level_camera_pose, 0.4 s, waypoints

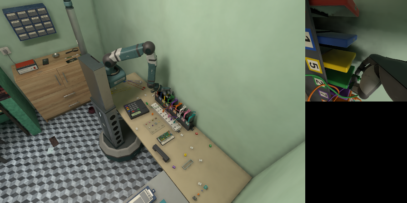R 196 1079 1075, 56 60 -57, 76 -8 65, 1, tips 19 36 108, 18 58 108, 6 45 63. Base. Camera 1249, 1 73 69, 100 -1 0
R549770519556560443576492565001t500500500i500500500m500500500 B500500500

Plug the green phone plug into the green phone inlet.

R549769519556560442576491564008t500494500i499505500
